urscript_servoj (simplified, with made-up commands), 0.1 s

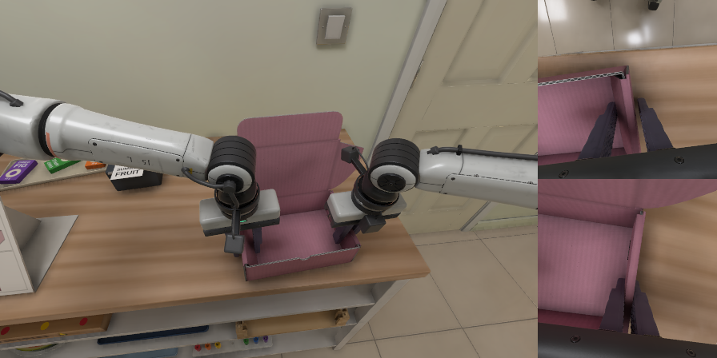R joints 85 38 -99 107 75 -74 -124, 464 -128 17, 16 6 -99, 28 -96 -1, 9. L joints 95 27 -108 111 -96 74 -79, 408 83 29, 8 1 -100, -29 96 -1, 34. Torso joints 388. Base. Head 6 45. Camera 151 8 499, 71 7 -70, 10 -99 0
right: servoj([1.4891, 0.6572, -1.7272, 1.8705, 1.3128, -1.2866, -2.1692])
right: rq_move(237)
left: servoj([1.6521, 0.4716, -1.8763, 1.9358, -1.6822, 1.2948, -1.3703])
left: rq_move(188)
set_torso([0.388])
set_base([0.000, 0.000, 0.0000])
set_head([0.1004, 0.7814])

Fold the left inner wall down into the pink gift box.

right: servoj([1.4929, 0.6557, -1.7357, 1.8674, 1.2975, -1.3036, -2.1623])
right: rq_move(255)
left: servoj([1.6689, 0.4986, -1.8741, 1.9589, -1.6659, 1.3172, -1.3817])
left: rq_move(196)
set_base([0.000, 0.000, 0.0002])
